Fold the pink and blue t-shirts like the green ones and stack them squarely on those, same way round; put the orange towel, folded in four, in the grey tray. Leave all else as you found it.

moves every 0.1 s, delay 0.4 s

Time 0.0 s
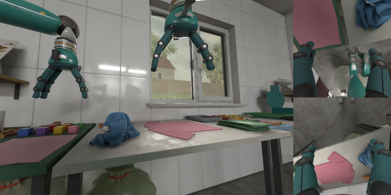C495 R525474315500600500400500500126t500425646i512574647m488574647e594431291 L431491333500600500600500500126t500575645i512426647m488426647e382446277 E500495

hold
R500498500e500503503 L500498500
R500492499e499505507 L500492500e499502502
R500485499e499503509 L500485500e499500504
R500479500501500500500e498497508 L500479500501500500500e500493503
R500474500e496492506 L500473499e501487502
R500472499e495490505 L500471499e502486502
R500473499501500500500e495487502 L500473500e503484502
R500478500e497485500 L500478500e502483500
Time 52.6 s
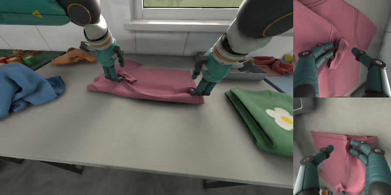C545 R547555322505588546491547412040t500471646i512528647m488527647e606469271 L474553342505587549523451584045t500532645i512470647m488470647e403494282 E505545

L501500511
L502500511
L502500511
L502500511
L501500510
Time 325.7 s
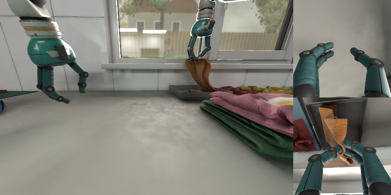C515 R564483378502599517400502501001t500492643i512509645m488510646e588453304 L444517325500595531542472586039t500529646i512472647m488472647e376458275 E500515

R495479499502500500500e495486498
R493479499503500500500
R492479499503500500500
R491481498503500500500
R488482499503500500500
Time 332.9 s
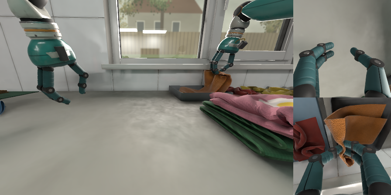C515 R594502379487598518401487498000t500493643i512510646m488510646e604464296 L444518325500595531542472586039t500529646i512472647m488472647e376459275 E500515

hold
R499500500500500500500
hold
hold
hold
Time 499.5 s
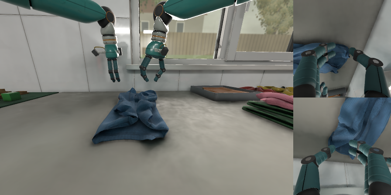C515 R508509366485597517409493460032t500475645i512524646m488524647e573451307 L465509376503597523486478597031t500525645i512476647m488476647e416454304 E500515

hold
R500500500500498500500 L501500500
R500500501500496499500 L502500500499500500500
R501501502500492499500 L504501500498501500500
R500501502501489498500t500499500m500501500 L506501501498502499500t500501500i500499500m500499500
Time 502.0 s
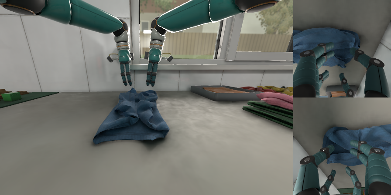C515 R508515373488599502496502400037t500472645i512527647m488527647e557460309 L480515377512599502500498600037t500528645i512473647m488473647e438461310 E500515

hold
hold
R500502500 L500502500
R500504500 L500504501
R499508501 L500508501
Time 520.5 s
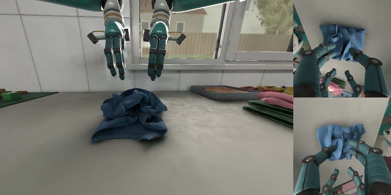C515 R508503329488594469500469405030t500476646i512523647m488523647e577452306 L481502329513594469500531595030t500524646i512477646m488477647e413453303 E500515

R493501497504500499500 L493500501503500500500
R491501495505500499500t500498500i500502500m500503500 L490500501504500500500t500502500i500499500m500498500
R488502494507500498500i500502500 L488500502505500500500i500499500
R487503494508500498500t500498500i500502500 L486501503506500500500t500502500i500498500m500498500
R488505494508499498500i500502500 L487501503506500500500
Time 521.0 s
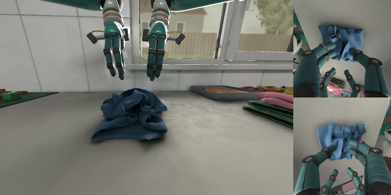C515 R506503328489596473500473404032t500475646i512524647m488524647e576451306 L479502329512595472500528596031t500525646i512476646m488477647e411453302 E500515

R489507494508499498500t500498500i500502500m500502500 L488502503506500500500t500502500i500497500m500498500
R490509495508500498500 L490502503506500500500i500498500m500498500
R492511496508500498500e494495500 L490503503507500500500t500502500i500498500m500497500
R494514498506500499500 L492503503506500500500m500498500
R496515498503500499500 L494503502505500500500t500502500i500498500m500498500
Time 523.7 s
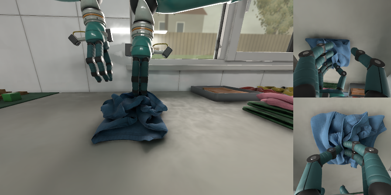C515 R497517325495600495500495400000t500493641i512510644m488509644e571452307 L469505333513599495500505600042t500530646i512472647m488471647e398452295 E500515

Rt500515492i500487494
Rt500515492i500486494m500488495
Rt500515491i500485493
hold
Rt500516491i500485493m500488494
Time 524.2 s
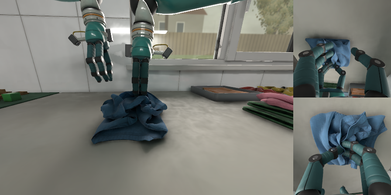C515 R497517325495600495500495400000t500496641i512508644m488504643e571452307 L469505333513599495500505600042t500530646i512472647m488471647e398452295 E500515

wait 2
R500499499i500484493
R500497498501500501500
R499493496503500501500
R499490494503500500500t500517490
R499488492503500500500
R500487491504500501500m500487494e504487496
R500487489505500501500
R499489488505500501500 L500500500
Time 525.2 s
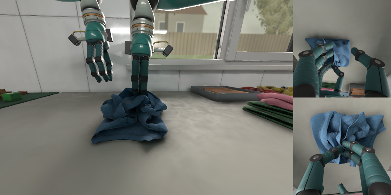C515 R497514323494600498500498400000t500496642i512507645m488504643e572450307 L469505333513599495500505600042t500530646i512472647m488471647e398452295 E500515

R498491486505500501500i500484492
R499494485505500501500
R499496484505500501500
R499498483505500500500
R499500483505500500500
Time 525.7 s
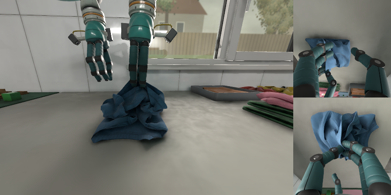C515 R496508317493599507500507400000t500496642i512507645m488504644e574444305 L468505333513599495500505600042t500530646i512472647m488471647e398452295 E500515

R499502483505500501500e500493498
R500505484504500501500e498494498
R500508486 Le500496499
R499511488502500500500
R499512489
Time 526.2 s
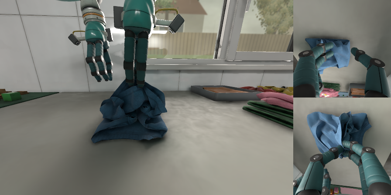C515 R496507308491598518500518402000t500496642i512507645m488504644e574440304 L469505333513599495500505600042t500530646i512472647m488471647e398452295 E500515

R499512490502499500500
R499510491
R500507493501500500500
R500504497
hold
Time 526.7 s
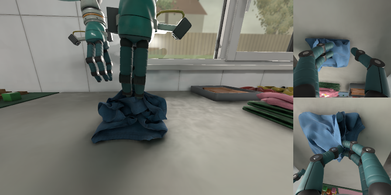C515 R495513302491597521500521402000t500496642i512507645m488504644e572441304 L468505333513599495500505600042t500530646i512472647m488471647e398451295 E500515

hold
hold
hold
hold
hold
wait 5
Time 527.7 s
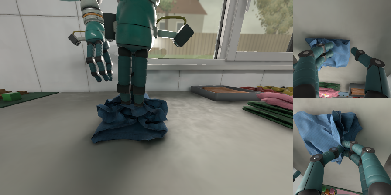C515 R495515301491597522500522402000t500496642i512507645m488504644e571442305 L469505333513599495500505600042t500530646i512472647m488471647e398451295 E500515

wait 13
R500502496
R500504493
R500505493
R500505495498500500500t500517490
R501504493495500500500t500511494i500489495m500493496
R501503491494500500500t500498500i500499499m500503500
R500501492492500500500t500487503i500509501m500512502
R499500494489500500500t500488504i500508502m500511503
R500499495487500500500t500485503i500512502m500514502
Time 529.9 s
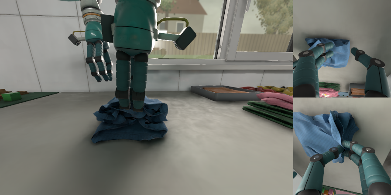C515 R495517297491598519500519402000t500496642i512507645m488504644e570443305 L469505333513599495500505600042t500530646i512472647m488471647e398451295 E500515

R500499494487500500500t500493501i500506501m500507501
R500499493487500499500t500494500i500506500m500506500
R500499493488500499500t500497500i500504500
R500497493490500500500t500497500i500504500m500504500
R500495493492500500500t500496500i500504500m500504500e502501500
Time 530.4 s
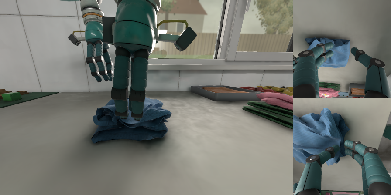C515 R495517293491600499500499400021t500480646i512518647m488519646e573447306 L469505333513599495500505600042t500530646i512472647m488471647e398451295 E500515

R500490495495500500500t500497500e502496499
R501485498t500497500i500503500m500503500e501494498
R502485505e504491497
R503488513502500501500t500498500i500503500m500503500e505494497 Li500499500
R505489518504500501500t500498500m500502500e508495497 L502500502
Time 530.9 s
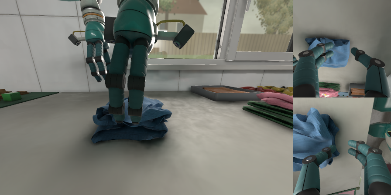C515 R495515288491598482500482402032t500475645i512524647m488524646e574449306 L468505333513599495500505600042t500530646i512472647m488471647e398451295 E500515

R506488520505500501500t500497500i500503500m500503500e508493496 L503501503501500500500t500501500i500498500m500499500
R506489524505500501500 L504502505i500499500
R507492527504500501500t500498500i500502500m500502500 L504502506502500500500t500502500i500498500m500498500
R509496530504500501500 L505502507
R509500532503500500500t500498500i500502500m500502500 L507503506502500500500t500502500m500498500
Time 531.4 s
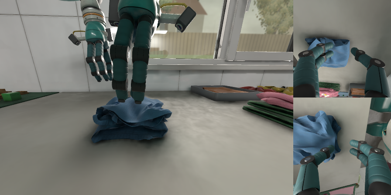C515 R497508294490598485500485401038t500472646i512527647m488527647e577446305 L469505333513599495500505600042t500530646i512471647m488471647e399451295 E500515

R510502534503501500500i500502500e507503499 L507505505i500499500
R509502534503501501500t500497500i500503500m500503500e506503499 L507505504i500499500m500498500
R509503533503500501500e505502499 L508505504i500499500
R509504533503500501500t500498500i500502500m500502500 L508505504501500501500t500501500i500498500
R507504532503500501500 L507505504
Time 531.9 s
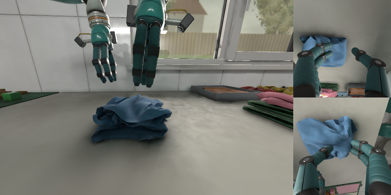C515 R502506312489599493500493400044t500469646i512530647m488530647e582446304 L472507337513599498500502600047t500533646i512469647m488469647e402452297 E500515

R505507529503500500500t500498500i500502500m500502500 L507505503t500502500m500499500
R504508527 L507505503
R504508524502500500500 L506504502501500499500i500499500m500499500
R503507521502500500500 L506503502m500499500
R502506518 L505502502
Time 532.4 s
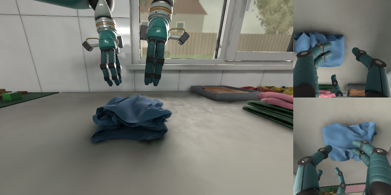C515 R506507328487599497500497400049t500467646i512532647m488532647e583449304 L476509338512599499500501600049t500533646i512467647m488468647e406453300 E500515

R501503510 L502502501
R501501503
R500500500501500500500
hold
hold
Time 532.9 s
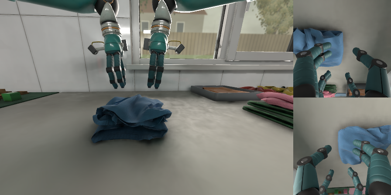C515 R508511340488599499500499400051t500465645i512533647m488533647e581453305 L479511340513599500500500600051t500535646i512467647m488467647e408454301 E500515

R500501500 L500502500
R500504500 L500504500
R500509501e500501500 L501509500
R500513501 L501513500
R501516502 L501516500
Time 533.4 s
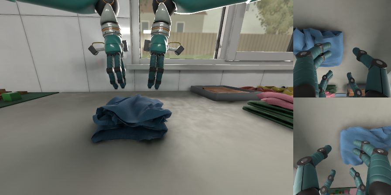C515 R508511340488599500500500400051t500465645i512533647m488533647e581453305 L479511340513599500500500600051t500535646i512466647m488466647e407455301 E500515

R501518502 L501517500
R501519502 L501519500
R500519501 L501519500e501504501
R500517500 L500517500e501504501
R500515500 L500514500
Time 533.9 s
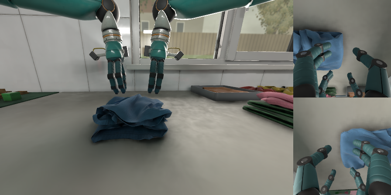C515 R508518341488599500500500400051t500465645i512533647m488533647e581455306 L479518340513599500500500600051t500535646i512466647m488466647e407458302 E500515

R500511500 L500511499
R500506500 L500506500
hold
Li500499500
Lt500499500i500500501
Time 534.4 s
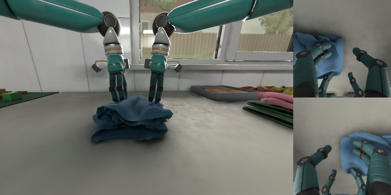C515 R508527341488599500500500400051t500465645i512533647m488534647e581460307 L480526340513599500500500600051t500535646i512466646m488466647e408461302 E500515

Rt500504500i500497500m500497500 Lt500495499i500503500m500503500
Rt500502500i500498500m500498500 Lt500498500i500502500m500502500
Rt500505499i500496499m500496499 Lt500496499i500503499m500504499
Rt500503500i500497500m500497500 Lt500498500i500503500m500504500
R500501501t500504500i500497500 Lt500496500m500503500
Rt500509498i500493499m500493499 Lt500499500
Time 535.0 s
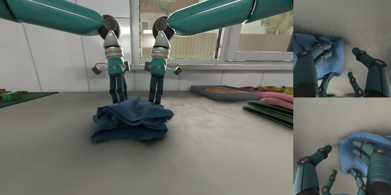C515 R508528341488599500500500400048t500468646i512532647m488532647e581460307 L480527340513599500500500600047t500532645i512468646m488468647e408462302 E500515

Rt500502500i500498500m500498500 Lt500496500i500503500m500503500
Ri500498500m500497500 L500502501t500499500i500504500m500504500
Rt500501500i500499500 Lt500496500i500503500m500503500
Rt500499501i500500501 Lt500500501
Rt500503500i500498500m500498500 Lt500496500i500503500m500503500
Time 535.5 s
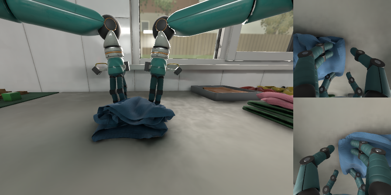C515 R509528341488599500500500400036t500474645i512527646m488527646e581460307 L480527340513599500500500600039t500528645i512471646m488471646e408462302 E500515

R500501500t500501500m500498500 Lt500499500
Rt500505499i500496499m500497500 Lt500494498i500504499m500504499
Rt500510497i500492498m500492498 Lt500489496i500508498m500508498
Rt500502501i500497501m500496501 Lt500499500i500504500m500504500
Rt500502500i500498500m500497500 Lt500502501i500499501m500499501
Rt500507498i500494499m500494499 Lt500497500i500502500m500502500
Rt500510497i500493498m500493498 Lt500489496i500507498m500507498
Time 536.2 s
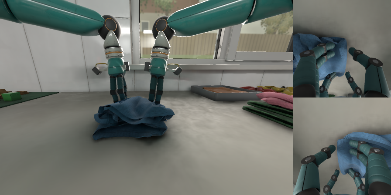C515 R508528341488599500500500400030t500477645i512524646m488525646e581461307 L480527340513599499500500600029t500522645i512475646m488475646e408462302 E500515

Ri500493498m500493498 Lt500485494i500511497m500511497
Rt500507499i500494499m500494499 L499502500t500484493i500513496m500513496
R500501500t500506498i500494499m500494499 Lt500486494i500513496m500513496
Rt500507498i500494499m500493499 Lt500489496i500510497m500511497
Rt500508497i500493498m500492498 Lt500489496i500510497m500510497
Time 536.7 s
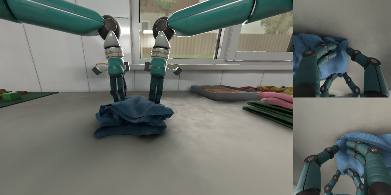C515 R509528341488599500500500400010t500488642i512515644m488516644e581461307 L480527340513599500500500600011t500511641i512483644m488483644e408462302 E500515

Rt500514493i500488495m500486495 Lt500487494i500512496m500512496
Rt500514493i500487495m500486495 Lt500486493i500513495
Rt500514493i500487495m500487495 Lt500486493i500514495m500513495
Ri500487495 Lt500485493m500513495
Rt500515492i500486494m500487494 Lt500485492i500515494
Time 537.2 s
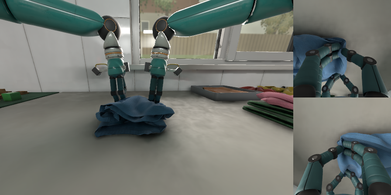C515 R509528341488599500500500400000t500496640i512508643m488508643e581461307 L479528340513599500500500600000t500505640i512488644m488490644e408462302 E500515

Rm500486494 Lt500484491m500514494
Li500516493
Rt500516491
Ri500486493m500486493
Ri500485493
Rm500485493
hold
R500498500 L500499499
R500495498 L500496498
R500489496 L500490497m500514494
R500484494t500517490 L501484495
R500480492e504487497 L501479493500499500500m500514494
R500478491500499500500e503485497 L500478491
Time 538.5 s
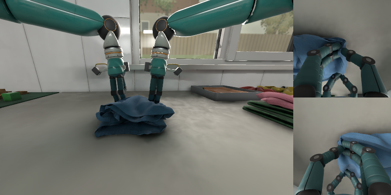C515 R509527340488599500500500400000t500496642i512507644m488507644e581460307 L479527339513599500500500600000t500505641i512489645m488490644e407461302 E500515

R500477491e503486497 L500477492m500514494
R501477491e503487497 L500477492t500483491e499492499
R501476492e502492497 L500477492i500516493e498488497
R500477491e501488497 L500478492501499500500
R500476491501500500500 L500475492502500500500m500515493
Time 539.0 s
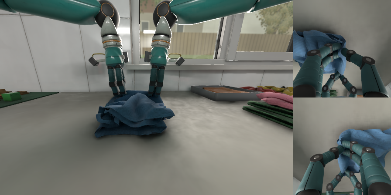C515 R508517336488599500501501400000t500497642i512507644m488507645e583454305 L479517335513599500499500600000t500505641i512489645m488491644e406456300 E500515

R500475492503500500500 L500474493502500500500t500483490i500517493
R501478492502500499500 L500478492502500501500
R500476493503500500500 L500476493502501500500
R500477492503500500500 L500476493502501500500
R500476493502501500500 L500476493503500500500t500482490i500517492
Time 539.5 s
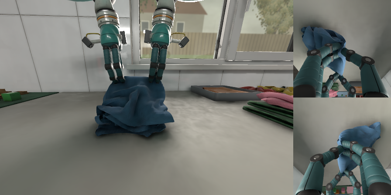C515 R509504332488599502501502400000t500497642i512507644m488507645e585447303 L480504331513599502499498600000t500505642i512489645m488491645e404449298 E500515

R500478493502501500500e501485494 L501478494503500500500
R500482494502500500500 L500482495
R500487496 L500487496501500500500m500516493
R500493498 L500492498
R500497499
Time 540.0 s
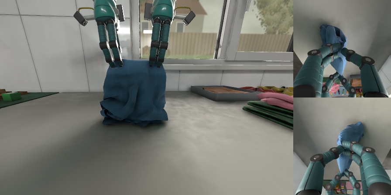C515 R508491328488599507500507400000t500497642i512507644m488507645e586440300 L480491328512599507500493600000t500505642i512489645m488491645e403443296 E500515

L500499500i500518492
hold
hold
Lt500481489
R500499501501500500500 L500499500
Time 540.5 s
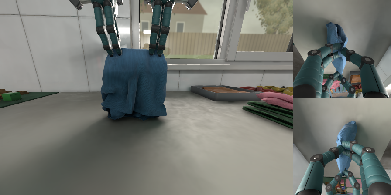C515 R508487326488599508500508400000t500497642i512507644m488507645e586438299 L480487326512599508500492600000t500505642i512489645m488491645e403442295 E500515

R500494500e500506503 L500494500501500500500e500504503
R500486500e499508506 L500486499e501505505
R500480500e498502505 L500480500e503498503
R500475500501500500500e496496502 L500475500501500500500e505493503
R501471499e496492501 L500472499e505491502
